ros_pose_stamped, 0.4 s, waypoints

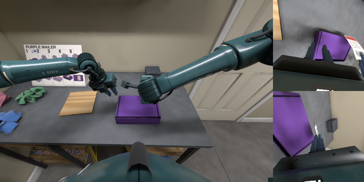R 491 -34 183, 75 0 -66, 66 1 75, 0. L 498 134 146, 23 -25 -94, 1 -97 26, 26. Base. Head 1 43. Camera 112 1 524, 73 1 -68, 2 -100 0
right_pose: {position: {x: 0.4915, y: -0.0341, z: 0.1828}, orientation: {x: 0.643, y: 0.646, z: 0.290, w: 0.293}}
right_gripper: {position: 0.0001}
left_pose: {position: {x: 0.4976, y: 0.1344, z: 0.1464}, orientation: {x: 0.985, y: 0.022, z: 0.113, w: 0.127}}
left_gripper: {position: 0.0263}
base: {forward: 0.0000, left: 0.0000, turn_left: 0.000}
head: {pan: 0.017, tilt: 0.750}

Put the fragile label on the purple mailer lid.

right_pose: {position: {x: 0.4654, y: -0.0226, z: 0.1764}, orientation: {x: 0.643, y: 0.646, z: 0.289, w: 0.292}}
right_gripper: {position: 0.0000}
left_pose: {position: {x: 0.4978, y: 0.1344, z: 0.1464}, orientation: {x: 0.985, y: 0.022, z: 0.113, w: 0.127}}
head: {pan: 0.015, tilt: 0.747}
